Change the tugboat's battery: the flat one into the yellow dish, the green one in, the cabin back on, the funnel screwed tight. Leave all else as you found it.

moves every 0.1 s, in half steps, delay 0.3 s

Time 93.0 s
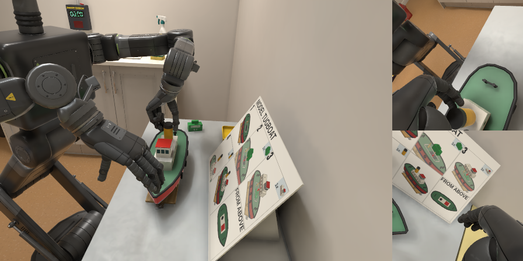C530 R471585350500600500600500494096t515488623i521606624m504606625r487607622l472604602e380547310 L482597428519597482570474434037t515479624i524427625m507427625r490460566l478461560e488542493

hold
hold
L499500502
hold
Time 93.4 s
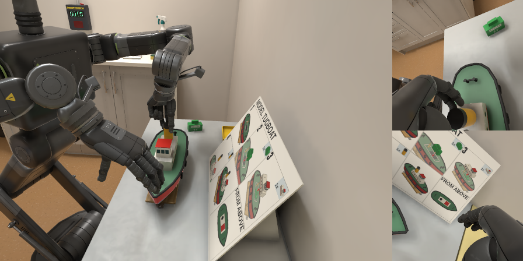C530 R471585350500600500600500494096t515488623i521606624m504606625r487607622l472604602e380548310 L482597428510597476538474411037t515479624i524427625m507427625r490460566l478461560e488539491

hold
L499498502500498500500t500498500i500502500m500502500
L499498502500496500500t500496500i500505500m500504500
L497498501500494500500m500504500
L497498501500494500500t500496500i500505500m500504500
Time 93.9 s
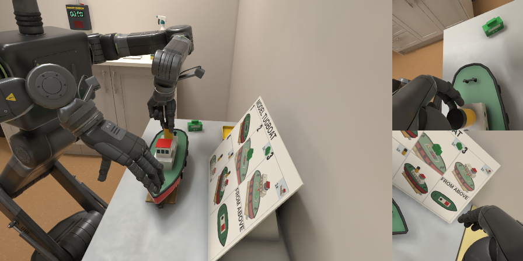C530 R471585350500600500600500494096t515488623i521606624m504606625r487607622l472604602e380548310 L482597428511597476539474412036t515479624i524428625m507427625r490460566l478461560e488539491

L499498502500494500500t500497500i500505500m500505500
L499498502500494500500t500497500i499500500m499500500
L499498502500490500500t500501500i500501500m500501500e499494502
L497498501500484500500t501494499i499504499m500503499r500499498l501500499e499494502
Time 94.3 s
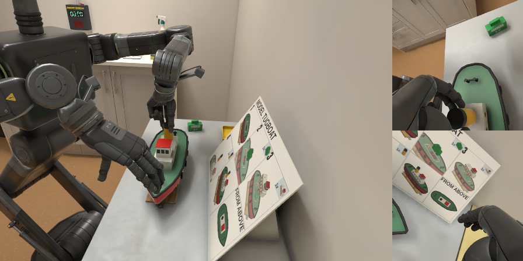C530 R471585350500600500600500494096t515488623i521606624m504606625r487607622l472604602e380548310 L482597428511597477542474413028t515474624i524433626m507431625r490460566l478461560e488539491

L497498501500468500500t502488497i499508498m500507498r500500497l501500497
L498498499498448499500t502484496i499509498m499509497
L496498498498416499500t501490498i499506499m499506498r500500497l501500497e500502520
L496496498498390499500t501491498i499506498r500500497l501499497
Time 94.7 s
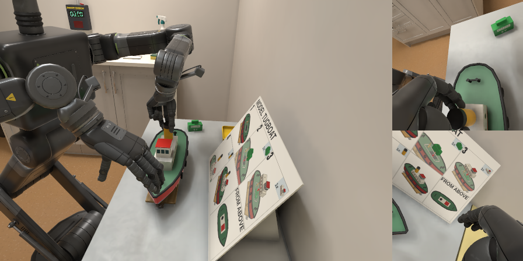C530 R471585350500600500600500494096t515488623i521606624m504606625r487607622l472604602e380548310 L482597428514597479553475419026t515473624i524433626m507431625r490460565l479461558e488539491

L497496497500376500500t501490497i499507498m500507498r500500497e499498539
L498496495498374499500t501491498i499506498m500506498r500500497l500500498
L500496496498372499500t501489497i499507498m500507498r500499497l500500498e495490554
L502496496498374499500t500488497i499508498m500508497l500500498
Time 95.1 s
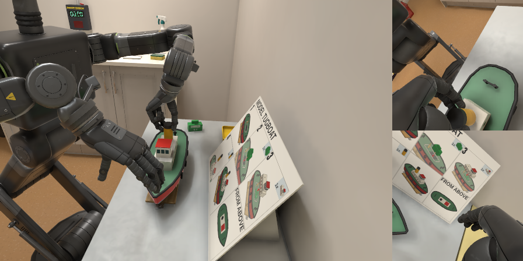C530 R471585350500600500600500494096t515488623i521606624m504606625r487607622l472604602e380547310 L482597428525597493592474470025t515472624i524433625m506432625r490460561l479460555e488539496

L502496496498374499500t500486496i499509498r500499497l500499498e490480556
L503496497498374499500
L505496498499374497500r500499498l500499499e484466550
L505496498499378497500l500499499
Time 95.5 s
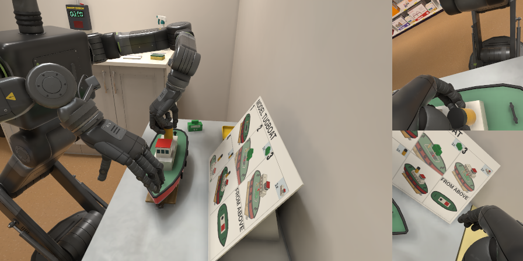C530 R471585350500600500600500494096t515488623i521606624m504606625r487607622l472604602e380547310 L482597428521597515582474551025t516472624i524434625m507432625r490459558l479460552e487537506

L507496499499382497500e479442524
L506496500498386499500r499498499l500499500
L506496500501388498500e481438499
L506496502501394498500
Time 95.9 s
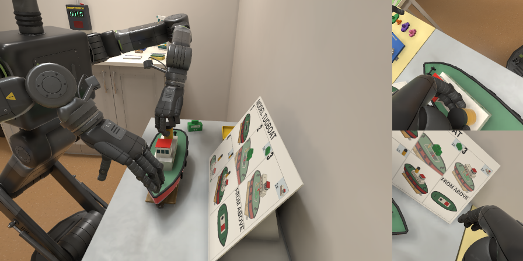C530 R470585350500600500600500494096t515488623i521606624m504606625r487607622l472604602e380548310 L482597428504597526516474595025t516473624i525434625m507432625r490458556l478459551e483530514

L506496502501392498500
L505496504501390498500e490458468
L504496506501384498500
L504496506503380499500e491460442
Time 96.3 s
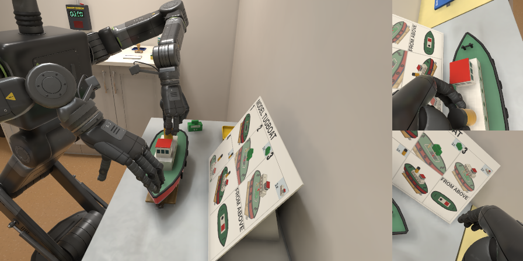C530 R470585350500600500600500494096t515488623i521606624m504606625r487607622l472604602e380547310 L482597428485597521447474581025t515473624i525434625m507433625r489457556l478458551e480520513

L503496508502374501500
L501496507500374500500e492470432
L501496509501374498500
L499496508502374501500e492482436
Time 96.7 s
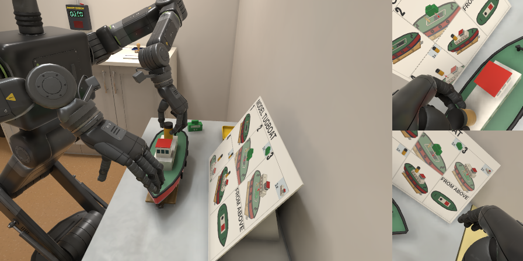C530 R471585350500600500600500494096t515488623i521606624m504606625r487607622l472604602e380547310 L482597428474596504405474515025t515473624i525435625m506433625r489457556l478458551e479513503

L497496507502372501500e494492441
L497496507502372501500e495496448
L495496507500376500500e495498459
L493496506501398503500e472466452
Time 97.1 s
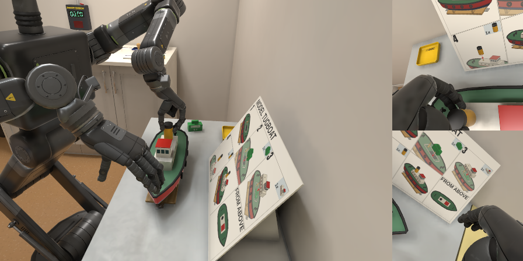C530 R471585350500600500600500494096t515488623i521606624m504606625r487607622l472604602e380548310 L483597428481597483427474437024t514473624i524435625m506433625r489457556l478458551e477509491

L494496504501426503500t504485496i498506498e442432437
L497496503500458500500t503487497i498505499m500505499e445438449
Lt503485496i498506498m500506498
Li499508498m500507498
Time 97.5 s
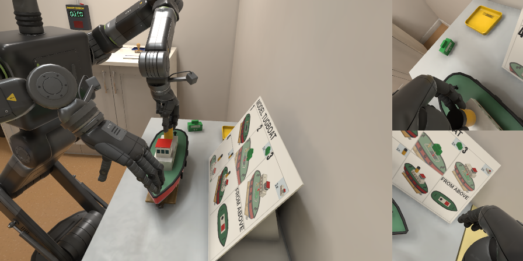C530 R471585350500600500600500494096t515488623i521606624m504606625r487607622l472604602e380547310 L482597428496597475485475404024t514473624i524435625m506433625r489457556l478458551e472503480

Lt502487497i499507498
Lt502489497i499506498m500506498
L499496502499502502500t501494499i499503499m500503499
L499496502499508502500t500499500i500499500m500499500
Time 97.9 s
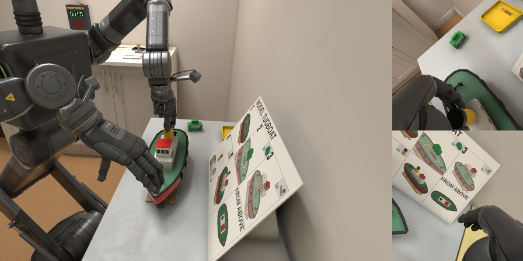C530 R471585350500600500600500494096t515488623i521606624m504606625r487607622l472604602e380547310 L482597428498597475492475404025t514473624i524434625m507432625r489457556l478458551e469500477

L499496502498522499500t500501500i500499500e513512516
L499498502498540499500t500501500i500499500m500498500e525524530
L501500503500566500500t500502500i500498500m500498500e528526537
L504500502500598500500t500503500i500498500m500497500
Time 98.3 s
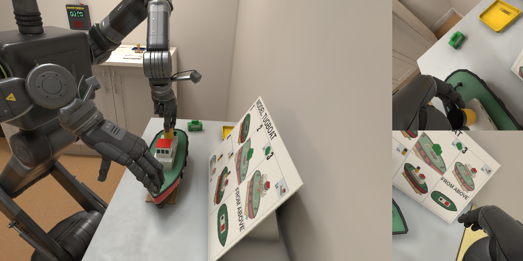C530 R471585350500600500600500494096t515488623i521606624m504606625r487607622l472604602e380548310 L482597428496597475486475404027t515474624i524433625m506431625r489457556l478458551e469500479

L503500499500620500500t500504500i500496500m500497500
L501498498498628499500i500497500m500499500e506502552
L501498498498628499500i500497500r500502503l501502502
L501498498500626500500r501503504l500501503e509512562
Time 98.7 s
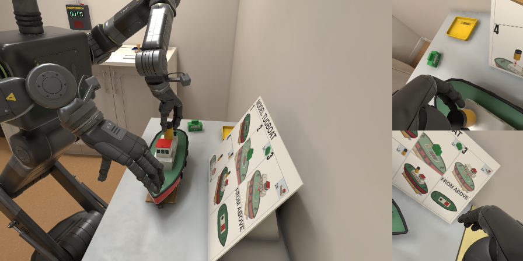C530 R471585350500600500600500494096t515488623i521606624m504606625r487607622l472604602e380547310 L483597428482597481434474429033t514477624i524430625m507428625r489457556l478458551e474504487

L499498497500626500500r500502507l501502506
L499498497500626500500m500499500r500501505e511526567
L498498499498624499500r500501503l500500502
L496498500498618499500r500500502l500500502e509534556
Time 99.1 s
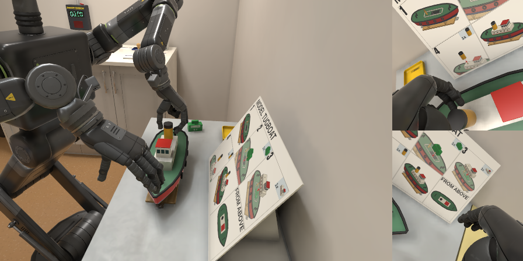C530 R471585350500600500600500494096t515488623i521606624m504606625r487607622l472604602e380548310 L483597428474596502404474506036t514479624i524427626m507428625r490460560l478460554e476507499

L496498500498612499500r500500502
L496498500500610500500
L496498500500606500500r500500502l500500501
L495498502500606500500
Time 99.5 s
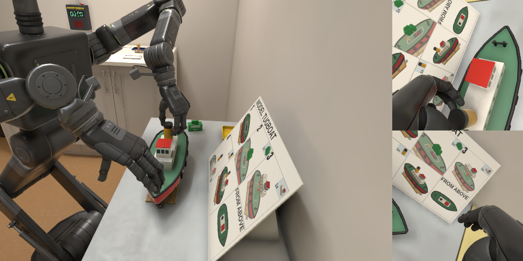C530 R471585350500600500600500494096t515488623i521606624m504606625r487607622l472604602e380548310 L482597428484597520439474575037t514479624i524427626m507427625r490460564l478461558e478514510

L495500502500606500500l501500501
L495500502500610500500
L494498504499614502500e520550478
L494498504499622502500
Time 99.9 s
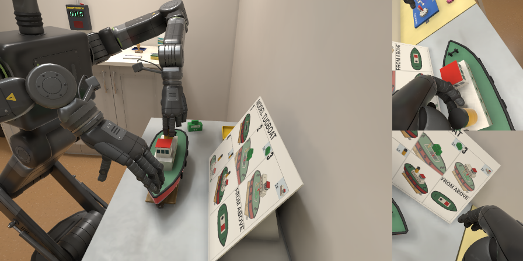C530 R471585350500600500600500494096t515488623i521606624m504606625r487607622l472604602e380548310 L482597428501596526505474596037t514479624i524427626m507427625r490460566l478461559e482524513

L494498504498626499500e516530457
L496498505498628499500
L498498506500630500500
L497500507502628501500e509518441
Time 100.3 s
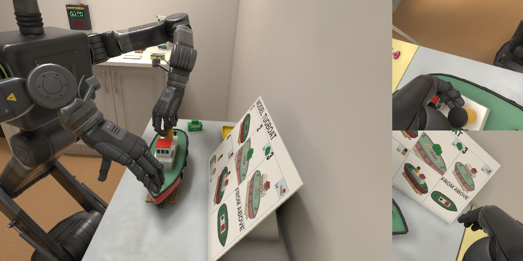C530 R471585350500600500600500494096t515488623i521606624m504606625r487607622l472604602e380548310 L482597428519597517573474563037t514479624i524427626m507427625r490460566l479461559e486533508

L500500506500628500500e504504448
L500498506500628500500
L501498507501626498500e500496459
L502498505501620498500
